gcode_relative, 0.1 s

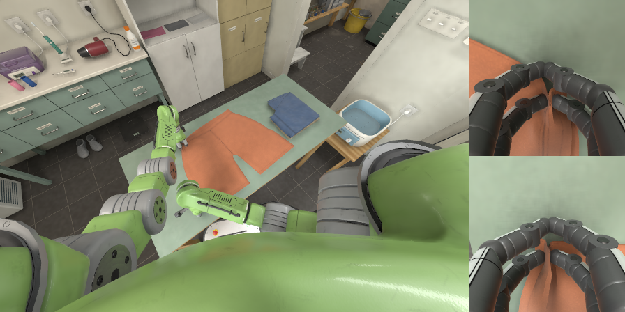R 244 127 19, -3 5 -100, 89 46 0, 0, tips 18 -2 147, 18 7 148, -18 9 147, -18 -9 146. L 617 195 19, -2 6 -100, 89 46 1, 0, tips 18 2 147, 18 -7 148, -18 -5 146, -18 12 146. Base. Head -12 63. Camera 95 -12 806, 44 -9 -89, -20 -98 0

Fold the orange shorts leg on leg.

T1 G91 G1 X1.3 Y-0.9 Z4.9
T2 G91 G1 X0.5 Y-1.3 Z3.5 A-0.1 B-0.1 C0.0 S0.4
